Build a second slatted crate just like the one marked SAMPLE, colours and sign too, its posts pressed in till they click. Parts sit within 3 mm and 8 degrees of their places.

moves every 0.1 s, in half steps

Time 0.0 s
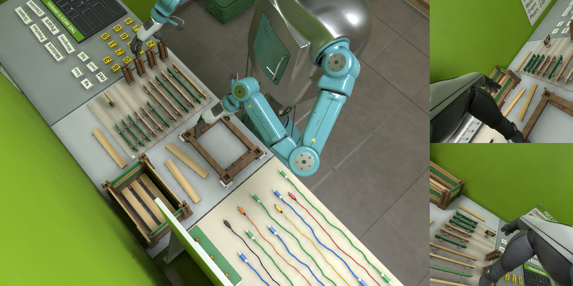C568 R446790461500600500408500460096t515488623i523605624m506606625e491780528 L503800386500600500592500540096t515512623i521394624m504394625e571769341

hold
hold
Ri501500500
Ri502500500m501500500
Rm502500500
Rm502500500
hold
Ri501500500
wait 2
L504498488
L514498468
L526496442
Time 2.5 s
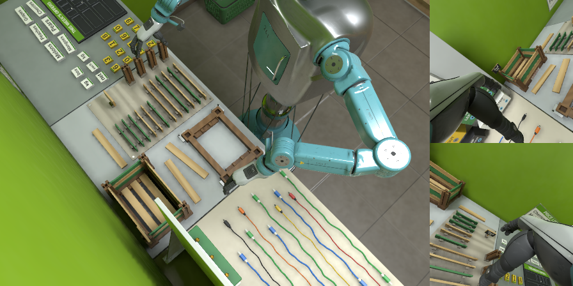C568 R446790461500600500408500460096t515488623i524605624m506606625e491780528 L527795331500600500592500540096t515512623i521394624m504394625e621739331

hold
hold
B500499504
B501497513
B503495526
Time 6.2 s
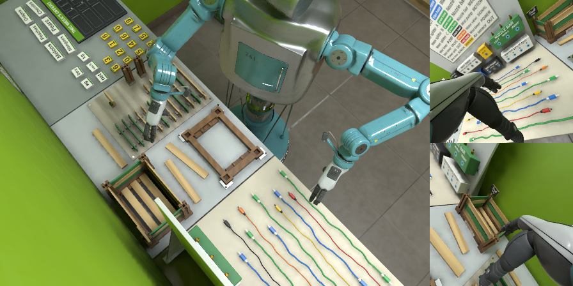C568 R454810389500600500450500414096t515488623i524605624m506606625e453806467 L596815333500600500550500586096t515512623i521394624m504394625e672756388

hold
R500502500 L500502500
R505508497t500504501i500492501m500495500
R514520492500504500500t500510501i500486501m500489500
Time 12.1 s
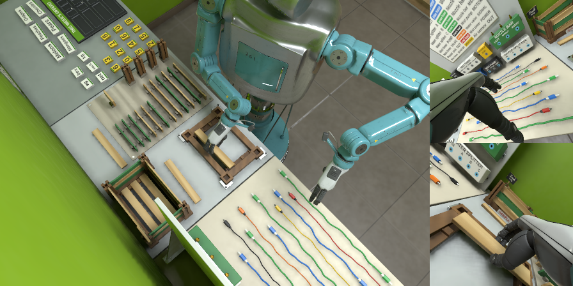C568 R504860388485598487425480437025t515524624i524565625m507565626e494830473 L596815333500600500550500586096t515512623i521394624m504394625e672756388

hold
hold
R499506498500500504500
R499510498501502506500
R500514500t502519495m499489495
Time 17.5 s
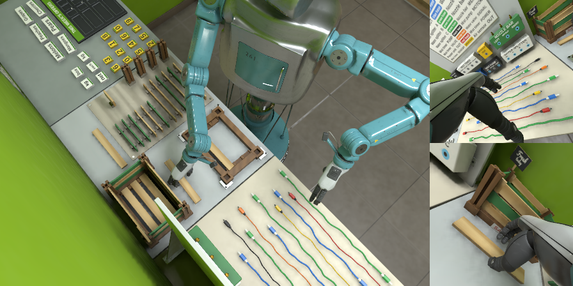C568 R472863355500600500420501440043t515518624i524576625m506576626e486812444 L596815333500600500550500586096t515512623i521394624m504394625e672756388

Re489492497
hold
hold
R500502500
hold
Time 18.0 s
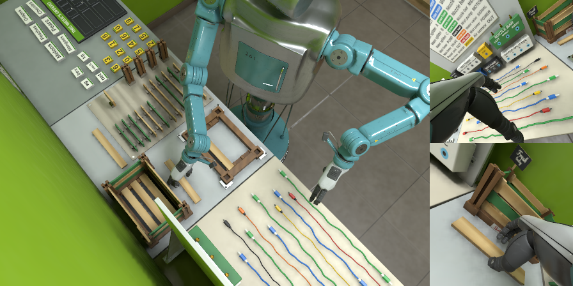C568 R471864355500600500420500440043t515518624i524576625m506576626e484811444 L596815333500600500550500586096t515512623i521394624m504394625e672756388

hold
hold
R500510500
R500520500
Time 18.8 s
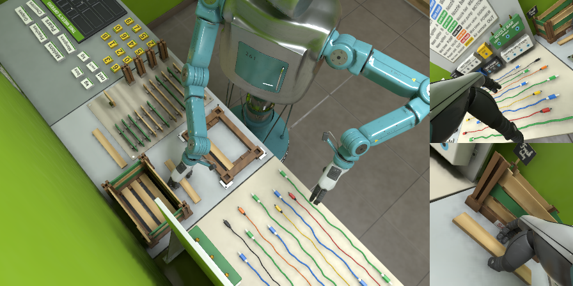C568 R471869355500600500420500440043t515518624i524576625m506576625e486811443 L596815334500600500550500586096t515512623i521394624m504394625e672756388

hold
Rt500503500i500497500m500497500
Rt500505500i500495500m500495500
Ri500495500
Rt500505500i500495500m500495500
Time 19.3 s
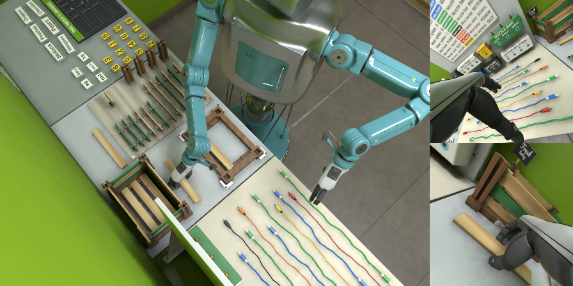C568 R471869355500600500420500440035t515521624i524571625m506571625e486811443 L596815334500600500550500586096t515512623i521394624m504394625e672756388

Rt500505500i500495500m500495500
Ri500495500m500495500
Rt500505500i500495500m500495500
Rt500506500i500495500m500495500
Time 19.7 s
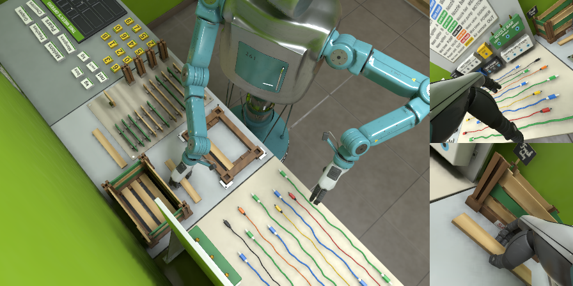C568 R471868355500600500420500440028t515523625i524566626m506566626e486811443 L596815334500600500550500586096t515512623i521394624m504394625e672756388

Rt500501500i500497500m500500499
Rt501509498i500497499m500497499
Rt501516496i499494498m500494497
Rt502521494i499491497m500491497
hold
Rt502520495i499490497m499490497
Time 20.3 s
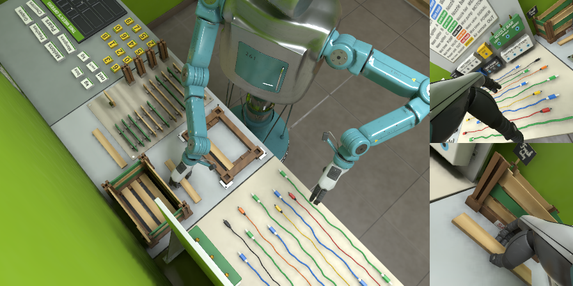C568 R471869355500600500420500440025t515525624i524565625m506566625e486811443 L596815334500600500550500586096t515512623i521394624m504394625e672756388

hold
hold
R506488506
R513474513
R533462532503498498500
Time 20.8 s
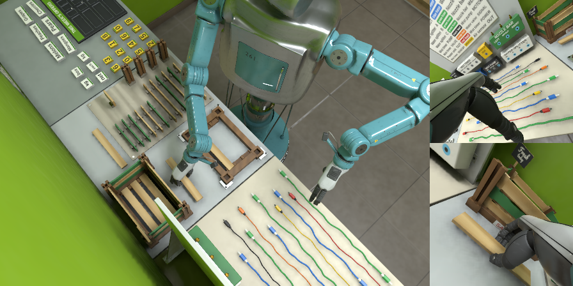C568 R473865357500600500420500440025t515525625i524565625m506565626e485813445 L596815333500600500550500586096t515512623i521394624m504394625e672756388

R553462550504498495500
R567470562505498492500
R571478567508498493500e506530541
R573484568508496493500
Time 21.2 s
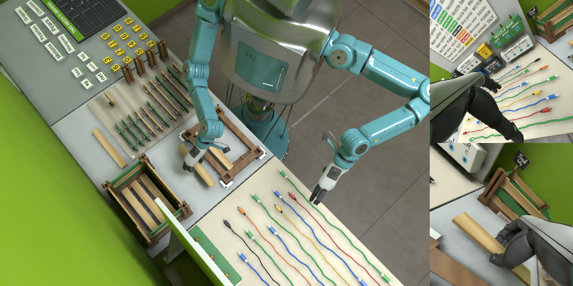C568 R487859371505600504421506439025t515525625i524565625m506565626e486819454 L596815333500600500550500586096t515512623i521394624m504394625e672756388

R574488570507496491500
R574492570507498491500
R574494570508498493500
R576498569508498493500
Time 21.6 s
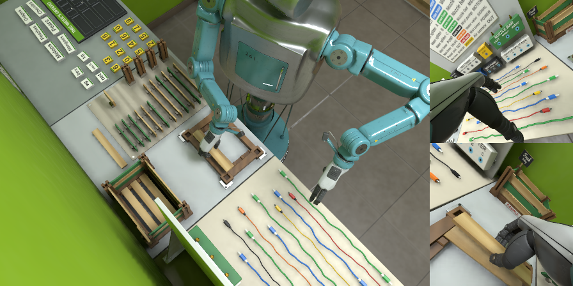C568 R503857386510599508423513437025t515525625i524565625m506565626e490825462 L596815333500600500550500586096t515512623i521394624m504394625e672756388

R576500569508498493500e527518533
R575506567508498493500e525516534
R569510564508498493500
R552514548506498494500
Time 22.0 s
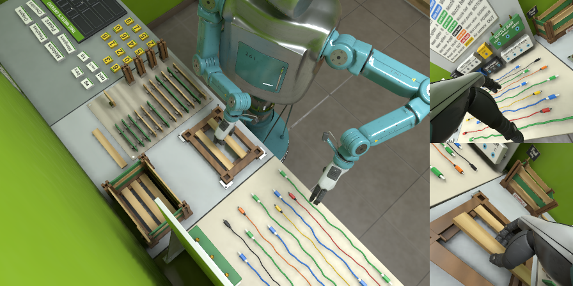C568 R518859400514598512425519437025t515525625i524565625m506565626e496829470 L596815333500600500550500586096t515512623i521394624m504394625e672756388

R534516529
R514512512
R505504504501498497500
hold
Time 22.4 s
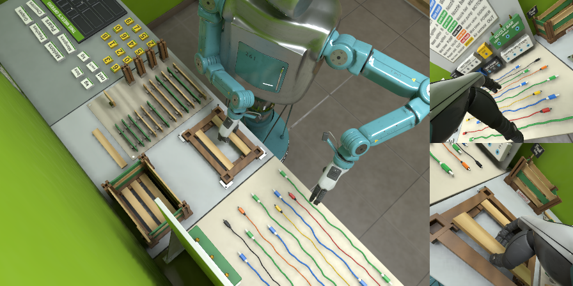C568 R521860402516598513426521436025t515525625i524565625m506565626e498830473 L596815333500600500550500586096t515512623i521394624m504394625e672756388

R500500500
hold
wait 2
R497504499501502502500
R497510499502502503500
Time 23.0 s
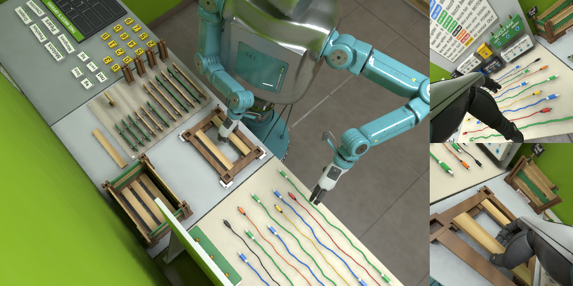C568 R521861402515598514425521437025t515525625i524565625m506565626e498830473 L596815333500600500550500586096t515512623i521394624m504394625e672756388

R499512498
R499514498
R500514500
R500512500
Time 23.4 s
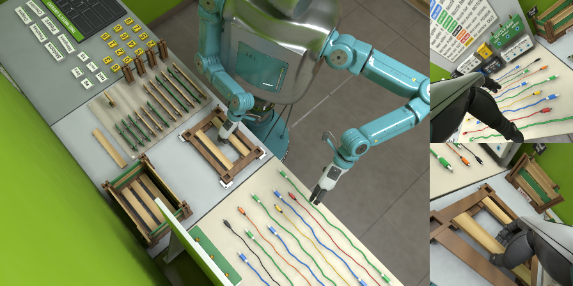C568 R521864402515598514425520437025t515525625i524565625m506565626e498830473 L596815333500600500550500586096t515512623i521394624m504394625e672756388

R496506498
R495502496
R496502498
hold
R497500499
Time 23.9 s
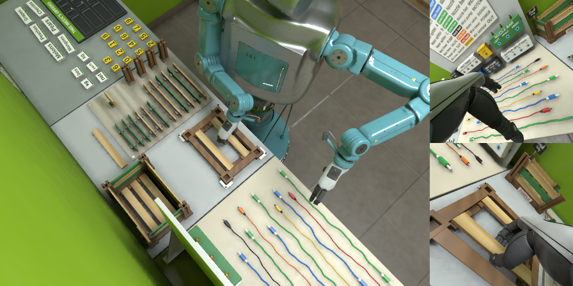C568 R520865402515598514425520437025t515525625i524565625m506565625e498830473 L596815333500600500550500586096t515512623i521394624m504394625e672756388

hold
hold
hold
R500502500t501510498i499495499m500495498
Rt500499500i500499500m500499500
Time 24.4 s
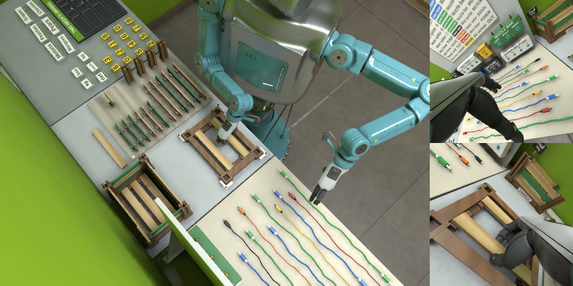C568 R520865401515598514425520437025t515524625i524565625m506565625e498830473 L596815333500600500550500586096t515512623i521394624m504394625e672756388

R503502501i500501500m500501500
Rt500499500i500502500m500502500
Rt500499500i500503500m500503500
R501500502t500498500i500503500m500503500
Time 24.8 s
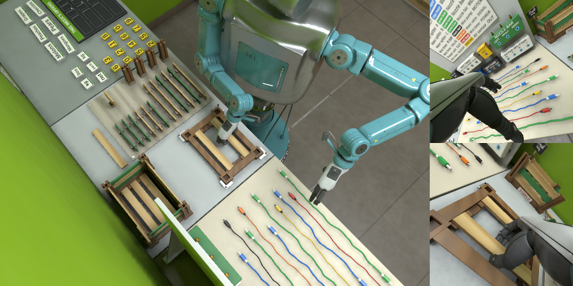C568 R520865402515598514425520437030t515523625i524568626m506568626e498830473 L596815333500600500550500586096t515512623i521394624m504394625e672756388

Rt500496500i500505500m500505500
hold
Rt501496500
hold
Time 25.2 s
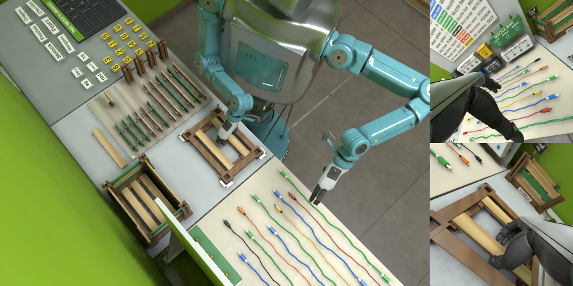C568 R520865402515598514425520437036t515521625i524572626m506572626e498830473 L596815333500600500550500586096t515512623i521394624m504394625e672756388

hold
R504498502
R507496503t500498500
hold
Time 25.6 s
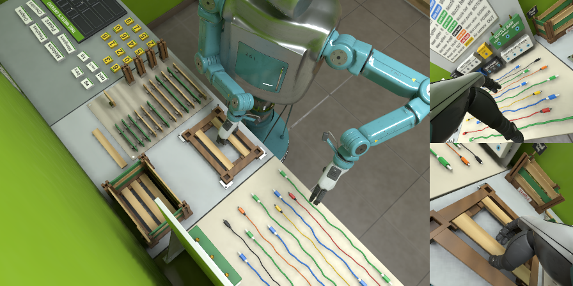C568 R521864402515598514425520437035t515522624i524572626m506572626e498830474 L596815333500600500550500586096t515512623i521394624m504394625e672756388

hold
Rt500496500
hold
Rt500495500
R501500502
R498492501t500490501i500504500m500504500
R491476501t500490501
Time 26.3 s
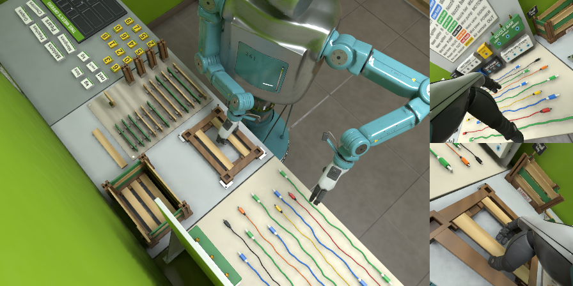C568 R521863402515598514425521437042t515517624i524574626m506574626e498830473 L596815333500600500550500586096t515512623i521394624m504394625e672756388

R467464499
R431462494498500504500t500502500e453492495
R404466492t500505500
R394472494498500504500
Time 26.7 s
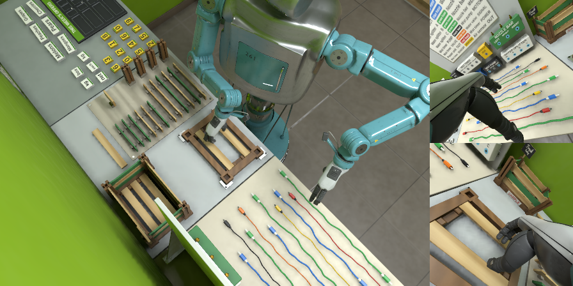C568 R505855401513598513425518437045t515516625i524576626m506576626e490829473 L596815333500600500550500586096t515512623i521394624m504394625e672756388

R394480494498498504500
R393484492496498505500
R393486492496500505500
R393488492496500505500
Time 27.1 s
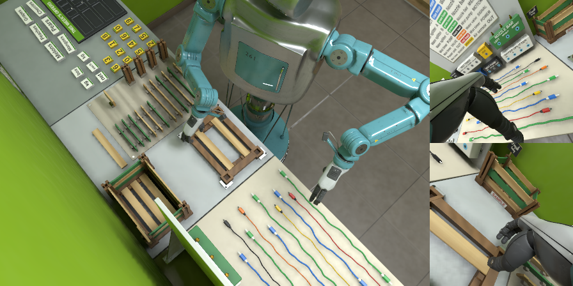C568 R482852399510599510425515436043t515518625i524576626m506576626e478826476 L596815333500600500550500586096t515512623i521394624m504394625e672756388

R393490492e442478516
R393492492495500503500e445476517
R391492493496500505500e452476517
R392494495496500505500e457476514
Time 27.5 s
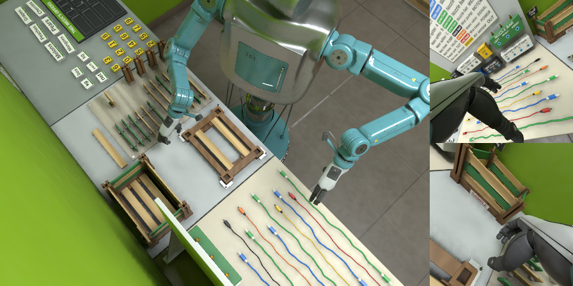C568 R459850397508599508425511435043t515518625i524576626m506576626e467821479 L596815333500600500550500586096t515512623i521394624m504394625e672756388

R394496494496500505500e461476512
R393500492e463474508
R393502492495500503500
R391502493495502503500
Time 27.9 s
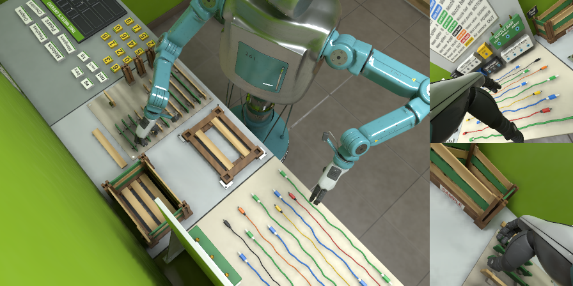C568 R436850396506600505424508435043t515518625i524576626m506576626e459815481 L596815333500600500550500586096t515512623i521394624m504394625e672756388

R392506495496500505500
R394508494496500505500
R394512494496500505500
R395518493496500505500
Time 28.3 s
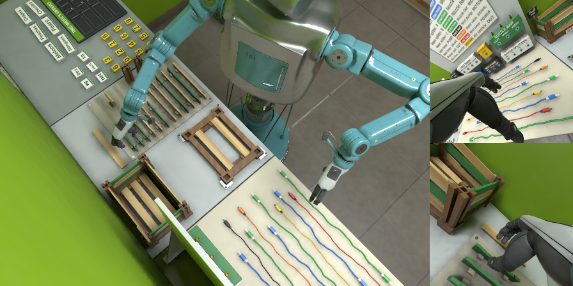C568 R413852394503600503424504435043t515518625i524576626m506576626e453810478 L596815333500600500550500586096t515512623i521394624m504394625e672756388

R397528492496500505500
R403538493496500505500
R424544494496500505500
R456544496
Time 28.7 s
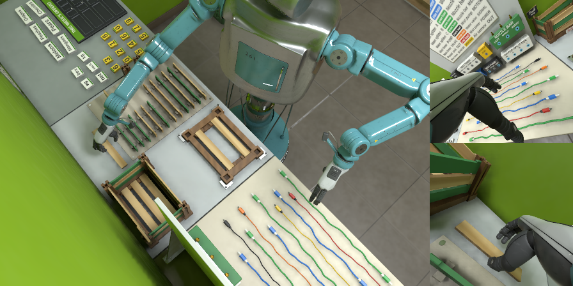C568 R394860392501600500424501435043t515518625i524576626m506576626e451805470 L596815333500600500550500586096t515512623i521394624m504394625e672756388

R481534500
R495518499
hold
hold
hold
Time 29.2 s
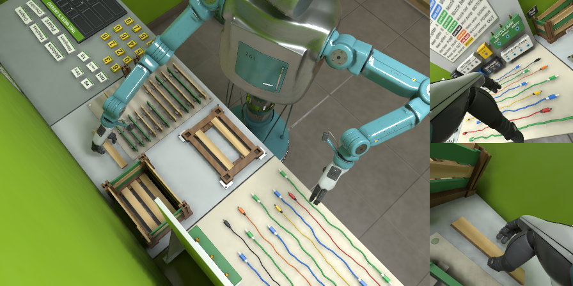C568 R393864392500600500424500435043t515518625i524576626m506576626e451804468 L596815333500600500550500586096t515512623i521394624m504394625e672756388

hold
R499510498
R499522498
R501526497
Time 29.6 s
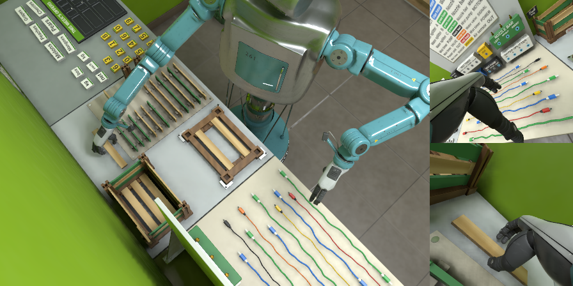C568 R393867392500600500424500435043t515518625i524576626m506576626e452804466 L596815333500600500550500586096t515512623i521394624m504394625e672756388

R502524499
R500514500
hold
hold
Rt500503500i499497500m500497500
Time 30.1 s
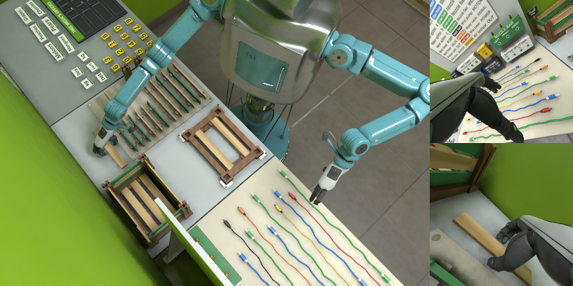C568 R393869392500600500424500435043t515517625i524576626m506576625e453804465 L596815333500600500550500586096t515512623i521394624m504394625e672756388

Rt500505500i499494500m500495500
Rm500495500
Rt500505500i500494500m500495500
Rt500506500i500495500m500495500
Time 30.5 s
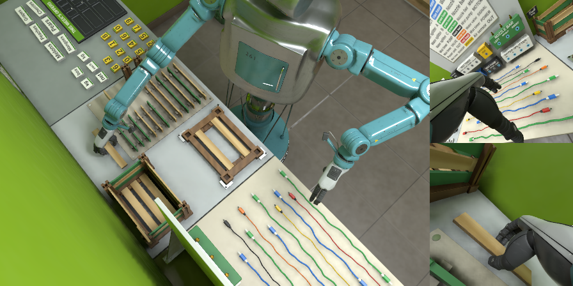C568 R393869392500600500424500435034t515520625i523569626m506570625e453804465 L596815334500600500550500586096t515512623i521394624m504394625e672756388

Ri500494500m500495500
Rt500506500i500494500m500495500
Rt500504500i500497500m500495500
Rt500503499m500499499
Rt500510498i500496499m500497499
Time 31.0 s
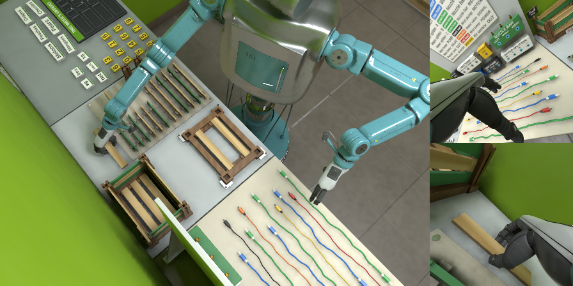C568 R393868392500600500424500435028t515522625i524565626m506565626e453804465 L596815333500600500550500586096t515512623i521394624m504394625e672756388

Rt501518495i499492497m500494497
Rt502522494i499490497m500491497
hold
Ri498489497
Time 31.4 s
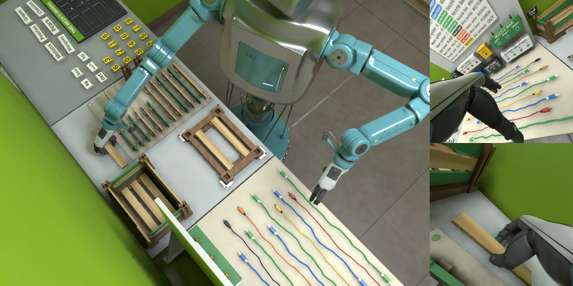C568 R393869392500600500424500435025t515524624i524565626m507565625e453804465 L596815333500600500550500586096t515512623i521394624m504394625e672756388

hold
hold
R501486502
R501462502
R500428500
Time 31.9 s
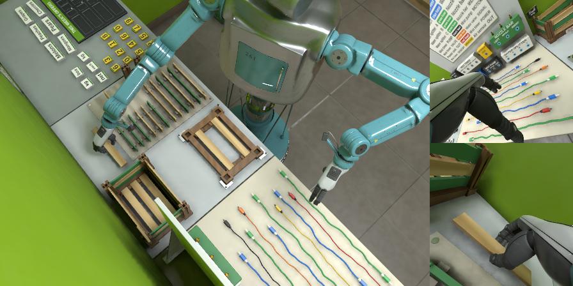C568 R393863392500600500424500435025t515525624i523565626m507565625e452804467 L596815333500600500550500586096t515512623i521394624m504394625e672756388

R504406500
R512396500
R523398500500500500500e479486527
R547408500e484492528
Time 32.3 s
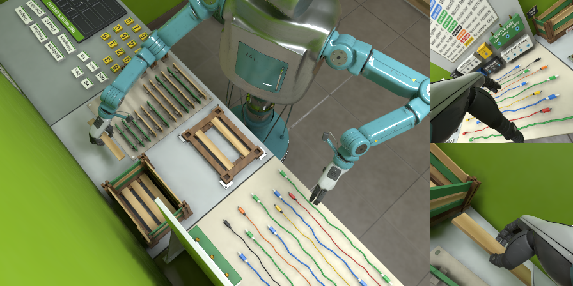C568 R397842392499600500424499435025t515525624i523565626m507565625e448802472 L596816333500600500550500586096t515512623i521394624m504394625e672756388

R568422501498500501500
R587446501
R600466503500500500500
R606484502500500500500
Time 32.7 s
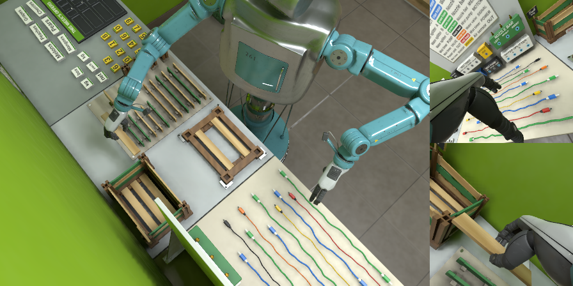C568 R415831393498600498424497435025t515525624i523565626m507565625e448804478 L596815333500600500550500586096t515512623i521394624m504394625e672756388

R609496503498500501500
R610504502
R610508502500500500500
R609512500500500500500
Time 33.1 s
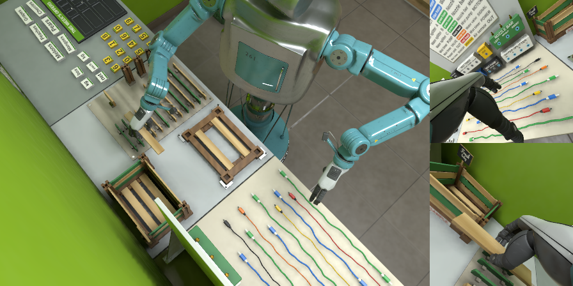C568 R438832393497600497424496435025t515525624i523565626m507565625e454811479 L596815333500600500550500586096t515512623i521394624m504394625e672756388

R608514501499500503500
R608516501
R609518503498498501500
R606520502e541524487
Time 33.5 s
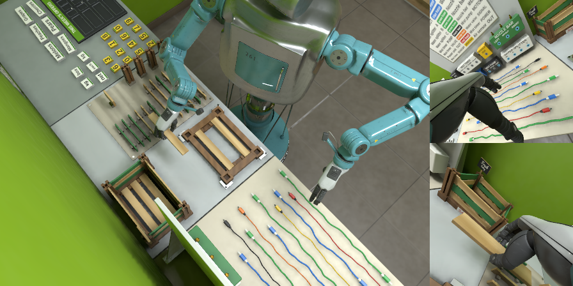C568 R461835394495600496424493435025t515525624i523565626m507565625e463818477 L596815333500600500550500586096t515512623i521394624m504394625e672756388

R606522502498500501500t503520495i499489497m499490496e544524483
R606522502
R606524502
R603526501499500503500
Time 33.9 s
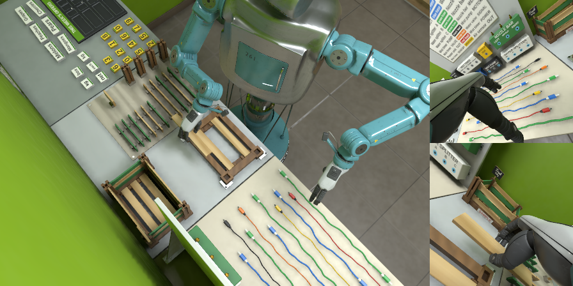C568 R484840394494600495424492435025t516524625i524564626m506564625e473823473 L596815333500600500550500586096t515512623i521394624m504394625e672756388

R603532501
R602536502
R599540502498500501500e556514492
R588554503e548512499
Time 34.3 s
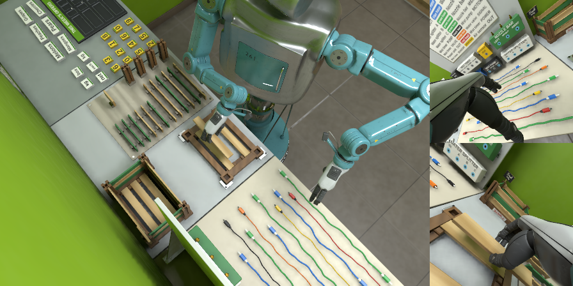C568 R505848395492599494424490436025t516524625i524564626m506564625e486827470 L596815333500600500550500586096t515512623i521394624m504394625e672756388

R571564502
R543562502
R517546501
R503526501
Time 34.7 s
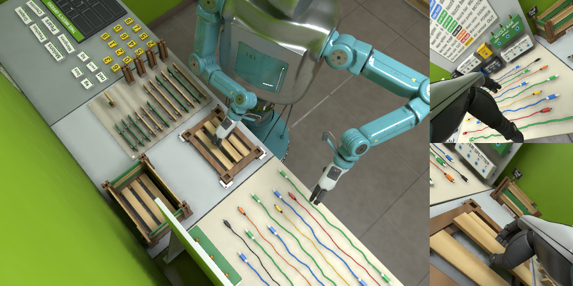C568 R513860395492599494424490436025t516524625i524564626m506564625e493829472 L596815333500600500550500586096t515512623i521394624m504394625e672756388

R497510499
hold
R500500500
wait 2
R498504501496496500500
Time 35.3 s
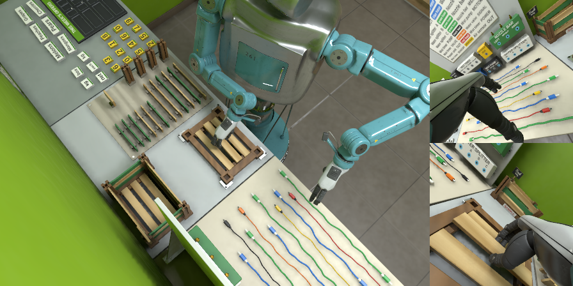C568 R513860395492600494424490436025t516524625i524564626m506564625e493829473 L596815333500600500550500586096t515512623i521394624m504394625e672756388

R496510500496494500500
R496514500
R500514500
R500512500
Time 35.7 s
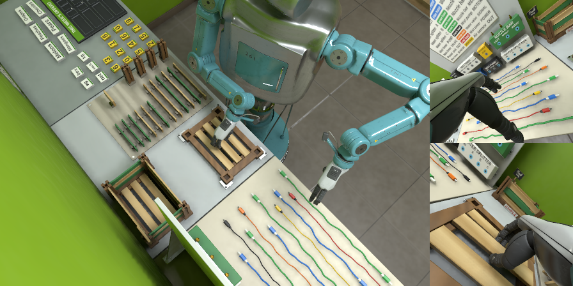C568 R512863395492599492426489434025t516524625i524564626m506564625e492830475 L596815333500600500550500586096t515512623i521394624m504394625e672756388

R501512502498500501500
R502510503
R505506504
R504500502t501520495m500492497
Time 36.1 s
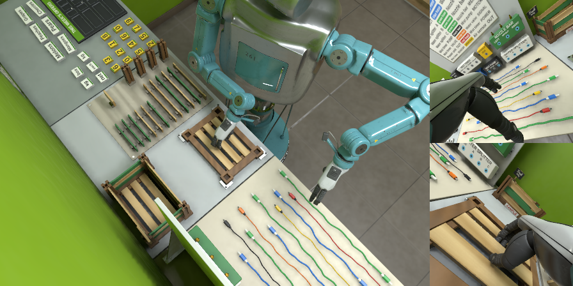C568 R512865395492599491426488434025t516524625i524565626m506564625e492830475 L596815333500600500550500586096t515512623i521394624m504394625e672756388

R504500502
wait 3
Rt500510498i499494498m499495498
R502500499t500499500i500499500m500499500
Ri500501500m500501500
